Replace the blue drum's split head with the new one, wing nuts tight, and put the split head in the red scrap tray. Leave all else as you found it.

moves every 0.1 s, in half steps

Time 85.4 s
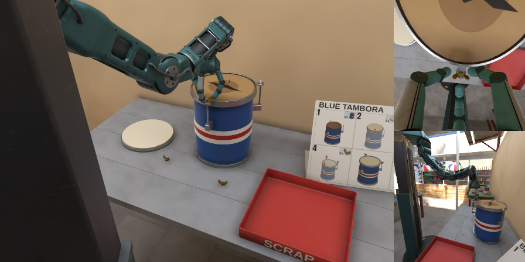C534 R503624492501600500566499424039t500472653i524514653m476514652e475575427

hold
R503498497
R501498498
hold
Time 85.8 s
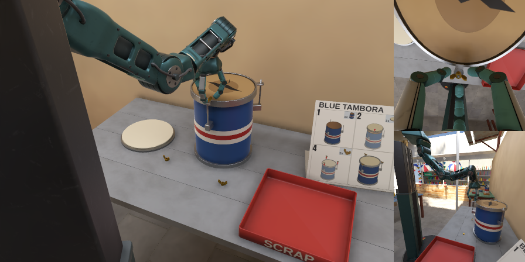C534 R504624492500600500566500424039t500472653i524514653m476514652e475574427

hold
R502500501
hold
hold
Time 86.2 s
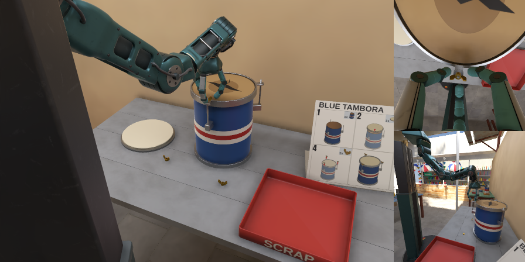C534 R504624492500600500566500424039t500472653i524514653m476514652e475574427

hold
hold
hold
hold
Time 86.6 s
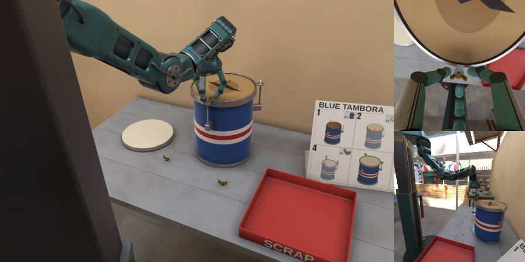C534 R504624492500600500566500424039t500472653i524514653m476514652e475574427

hold
hold
hold
R496500499
